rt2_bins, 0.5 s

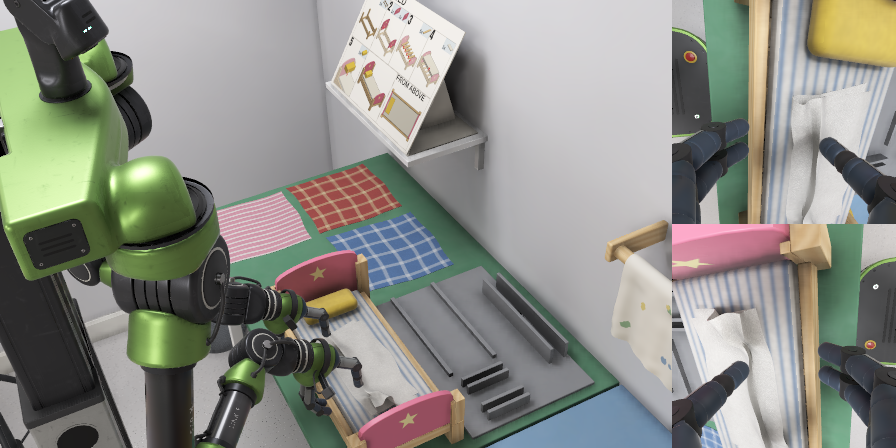R 336 -88 129, 36 0 -93, -93 1 -36, 61, tips 0 -40 146, 12 38 147, -12 38 147. L 336 64 129, 36 0 -93, 93 -1 36, 62, tips 0 40 145, 12 -39 146, -12 -39 147. Base. Camera 4 -1011 1292, 29 74 -61, 90 -42 -8

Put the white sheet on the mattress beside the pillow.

0 135 118 128 128 154 128 114 128 128 128 128 128 128 128 128 128 133 116 127 128 153 128 113 128 128 128 128 128 128 128 128 128 128 128 128
